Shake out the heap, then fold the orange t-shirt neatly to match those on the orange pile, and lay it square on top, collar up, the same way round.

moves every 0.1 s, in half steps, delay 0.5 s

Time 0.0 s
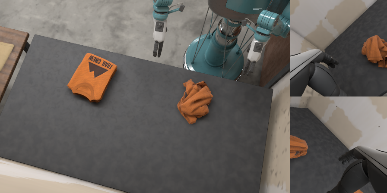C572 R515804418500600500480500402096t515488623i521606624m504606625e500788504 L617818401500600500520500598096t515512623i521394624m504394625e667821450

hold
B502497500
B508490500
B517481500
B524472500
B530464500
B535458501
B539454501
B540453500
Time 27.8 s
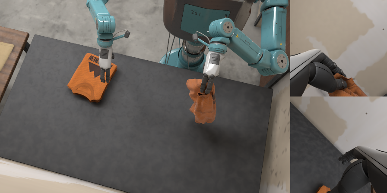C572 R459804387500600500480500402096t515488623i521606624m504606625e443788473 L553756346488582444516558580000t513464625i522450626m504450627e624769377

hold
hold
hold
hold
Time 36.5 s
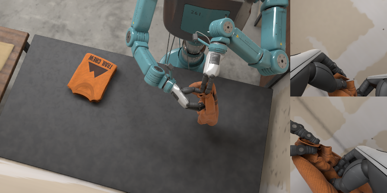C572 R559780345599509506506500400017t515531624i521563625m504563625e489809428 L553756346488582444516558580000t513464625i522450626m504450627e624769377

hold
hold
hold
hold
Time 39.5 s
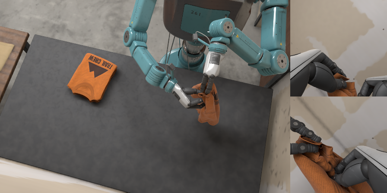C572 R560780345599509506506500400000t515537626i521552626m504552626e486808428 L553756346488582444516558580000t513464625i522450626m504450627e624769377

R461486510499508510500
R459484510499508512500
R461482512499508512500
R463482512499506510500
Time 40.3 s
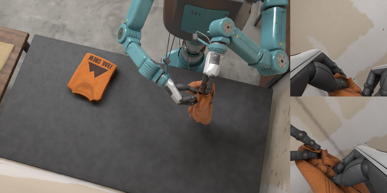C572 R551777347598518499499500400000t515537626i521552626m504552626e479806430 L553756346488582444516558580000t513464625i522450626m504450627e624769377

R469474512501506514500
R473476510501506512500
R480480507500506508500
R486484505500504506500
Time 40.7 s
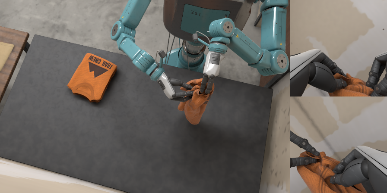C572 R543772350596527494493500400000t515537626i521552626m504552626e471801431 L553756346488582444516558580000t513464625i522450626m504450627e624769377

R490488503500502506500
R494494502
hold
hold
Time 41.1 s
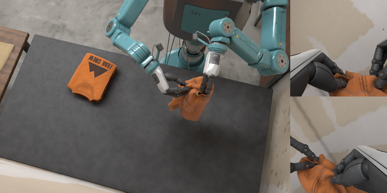C572 R537768352593535490489500401000t515537626i521552626m504552626e467798431 L553756346488582444516558580000t513464625i522450626m504450627e624769377

hold
hold
hold
hold
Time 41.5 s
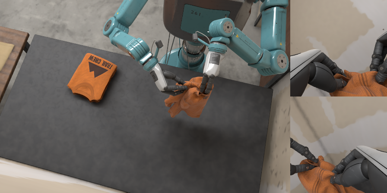C572 R536766352592538489488499401000t515537626i521552626m504552626e465795431 L553756346488582444516558580000t513464625i522450626m504450627e624769377

hold
hold
hold
hold
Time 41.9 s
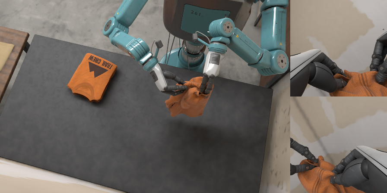C572 R536766352592538489488499401000t515537626i521552626m504552626e465795431 L553756346488582444516558580000t513464625i522450626m504450627e624769377

hold
hold
hold
hold
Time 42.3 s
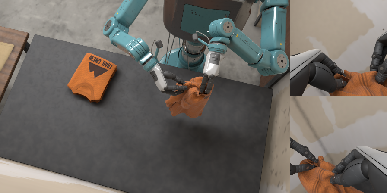C572 R536766352592538489488499401000t515537626i521552626m504552626e465795431 L553756346488582444516558580000t513464625i522450626m504450627e624769377

hold
hold
hold
hold
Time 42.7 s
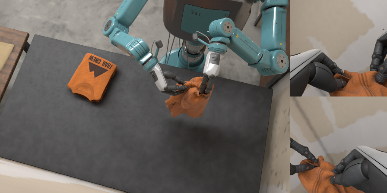C572 R536766352592538489488499401000t515537626i521552626m504552626e465795431 L553756346488582444516558580000t513464625i522450626m504450627e624769377

Lt506463482i497521489m501512492
Lt503486494i499501498m500495498
Lt502512499i500478501m499475501
Lt501523500i500472500m499474499
Lt500528500i499476499m499478498
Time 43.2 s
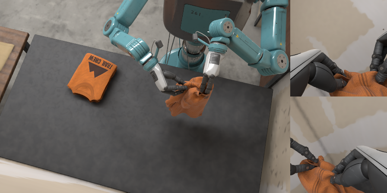C572 R536766352592538489488499401000t515537626i521552626m504552626e465795431 L553756346488582444516558580000t513464625i522450626m504450627e624769377

Lt500517500i499485499m500488498
Lt500506499i500494499m499495499
Li500498500
Lt500499500
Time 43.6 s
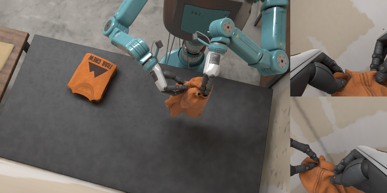C572 R536766352592538489488499401000t515537626i521552626m504552626e465795431 L553756346488582444516558580013t515466624i521439626m504436627e624769377

hold
hold
hold
hold
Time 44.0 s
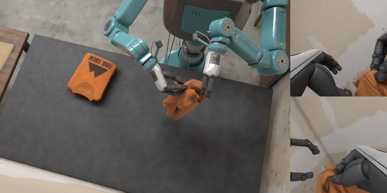C572 R535766352592538489488499401000t515537626i521552626m504552626e465795431 L553756346488582444516558580053t515487624i521419625m504420625e624769377

hold
hold
hold
L500500500502502500500
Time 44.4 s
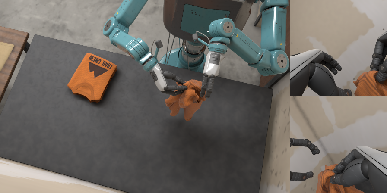C572 R536766352592538489488499401000t515537626i521552626m504552626e465795431 L553756346488582444516558580052t515487624i521419625m504419625e624769377

L502500500
R498498502500500502500 L510498501504504504500
R494496502498500506500 L520492501507508510500
R492492502496500508500 L534486502509510513500
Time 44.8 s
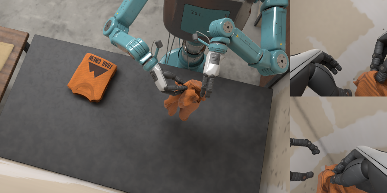C572 R536766352592538489488499401000t515537626i521552626m504552626e465795431 L553756346488582444516558580052t515487624i521419625m504419625e624769377

R488490501494500508500 L548484505509510513500
R486490503496500508500 L556484503509510515500
R484488503496500508500 L556484503509510515500
R484486501493502510500 L556488501511510515500
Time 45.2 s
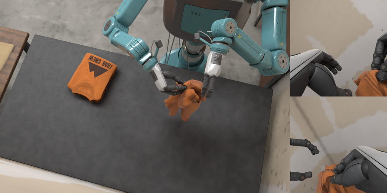C572 R535766352591539488488499401000t515537626i521552626m504552626e465795431 L555756346484583446517556581052t515487624i521419625m504419625e625770377

R484484501493502514500 L552496497513510517500
R486480501491504517500 L552508495515510521500e561532524
R486476501489506521500 L554524495519512525500
R486472501487508523500 L555540493520512527500
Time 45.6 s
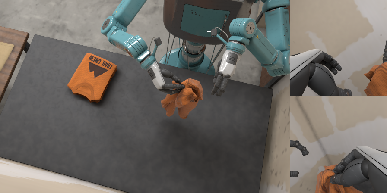C572 R532764353589544487488495401000t515537626i521552626m504552626e463793431 L564752347472584454518552584052t515487624i521419625m504419625e634773378

R486470501486508525500 L555554491520512527500
R484468501486508525500 L553562491520514527500
R486466501486506525500 L551570493522514529500
R488466501486506525500 L543572493522512529500
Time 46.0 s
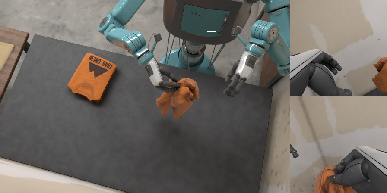C572 R529761353583552482487487402000t515537626i521552626m504552626e461789430 L575753347457583465517546587052t515487624i521419625m504419625e646779382

R490468501486508525500 L532572494520512527500
R492472502489510523500 L520570493520510527500
R494474504491510523500 L510566497520506527500
R496474504491512523500 L502562498519502525500
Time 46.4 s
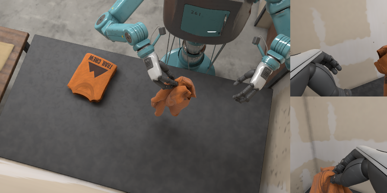C572 R525755353571564472485475404000t515538626i521552626m504552627e459783428 L586764346437576483518536592052t515487624i521419625m504419625e660792394

R498476504491512523500 L496560498519498523500
R498478504491512521500 L488562497519498525500
R498478504491514521500 L482562499519498525500e466540540
R498480502491514521500 L478564501519498523500e462538538
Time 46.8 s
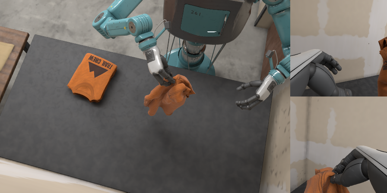C572 R523749353556573461485463408000t515538626i521552626m504553627e458775426 L591779346422562500519525595052t515487624i521419625m504419625e666805409

R500480502491514521500 L472564500519498523500
R500482502493512522500 L468560500517500523500
R502486502493510518500 L468550500515500519500
R502490502495508514500i497471485 L472540500513498515500
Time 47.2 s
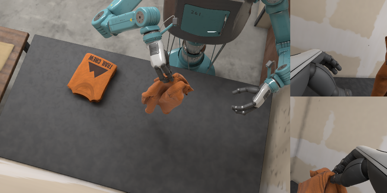C572 R521744353540578452483454413000t515538626i521552626m504552627e458769423 L590791346411546507515515598052t515487624i521419625m504419625e663814419

R502492502495506510500 L478530501509498511500
R500494500498504506500 L486520501506500506500
hold
hold
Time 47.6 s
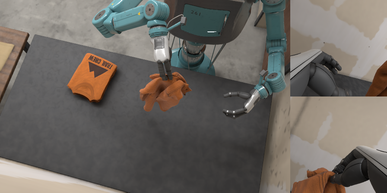C572 R520740353522580444483446417000t515538626i521552626m504553627e460762420 L583804346405529511513504599052t515487624i521419625m504419625e655821427

hold
hold
Rm501483490
Rt507543477 L498500500
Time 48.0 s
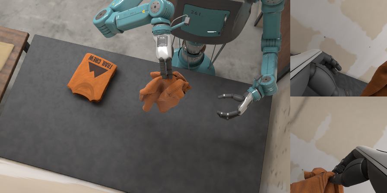C572 R520738353515579441483443419000t515537626i521552626m504553627e462760418 L579809346403521512512499599052t515487624i521419625m504419625e650824429

hold
L500500500
hold
hold
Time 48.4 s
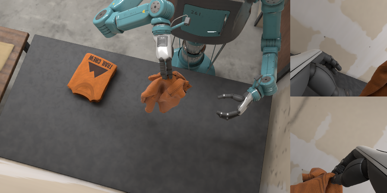C572 R520738353515579441483443419000t513538626i521551626m504553627e462760418 L579809346403521512512499599052t515487624i521419625m504419625e650824429

hold
hold
hold
hold
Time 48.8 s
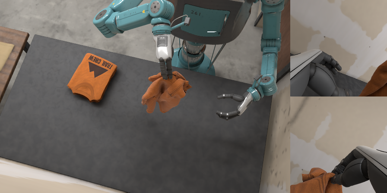C572 R520738353515579441483443419000t513538626i521551626m505553627e462760418 L579809346403521512512499599052t515487624i521419625m504419625e650824429

hold
hold
hold
hold
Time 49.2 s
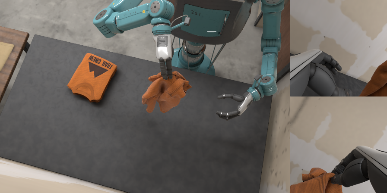C572 R520738353515579441483443419000t513538626i521551626m505553627e462760418 L579809346403522512512499599052t515487624i521419625m504419625e650824429

R502504502500496502500 L500496500
R502506502498492502500 L500494500
R502510502498486502500 L502490500498500498500
R502514502500482502500 L502486502498500496500
R504518504500476502500 L504482502500500496500
R506522504498472502500 L504480500500500496500
R506522502498470502500 L504480500498500494500
R504522502498468504500 L504480502498500494500
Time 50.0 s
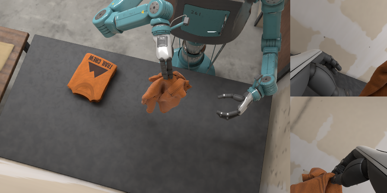C572 R521739353516579441487443419000t513538626i521551626m505553627e461761419 L579808346403522512512499599052t515487624i521419625m504419625e650824429

R504522504498468504500 L504478502498500496500
R506522504498470504500 L504478500500500496500
R506522502498470502500 L504480500500500494500
R506522502498470502500 L504480500498500494500
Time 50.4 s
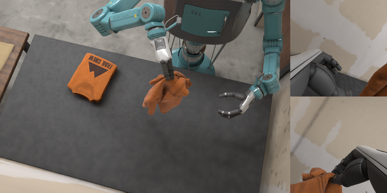C572 R522744354527579445505442419000t513538626i521551626m505553627e456767425 L580804346404526512512499599052t515487624i521419625m504419625e652822427

R506522504500470504500e489506517 L504478502498500496500
R506522504500470504500e491504513 L504478502498500496500
R506522502498470502500 L504480500498500496500
R506522502498470502500 L504480500500500494500
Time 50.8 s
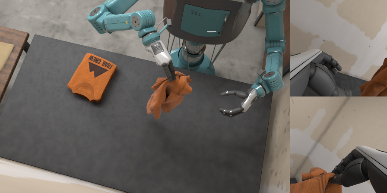C572 R524748355535579450523441423000t513538626i521551626m505553627e453770429 L581800346405529512512499599052t515487624i521419625m504419625e654821425

R506522502498470504500 L504478500500500494500
R506522502498470504500 L504480502498500496500
R506522502498470504500 L502480502498500496500
R506522502498470504500 L504478502500500496500
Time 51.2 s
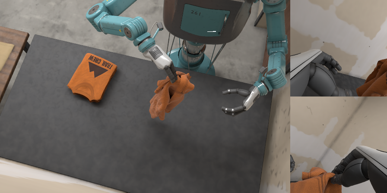C572 R525753356544580458541441430000t513538626i521551626m505553627e451772432 L582796347406532511512500599052t515487624i521419625m504419625e655819423

R506520502498470504500 L504478500500500494500
R508520502500470504500 L504480500498500494500
R508520502500472502500 L504482502498500496500
R506518502498476502500 L502482502498500498500
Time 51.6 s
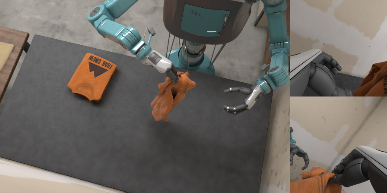C572 R527758357550580467556441442000t513538626i521551626m505553627e452775432 L583791347407536511512500599052t515487624i521419625m504419625e657817420

R504514502498480502500 L502486500500500496500
R504510502498484502500 L502490500
R504508500500488502500 L502492500
R502506500500492502500 L502494502
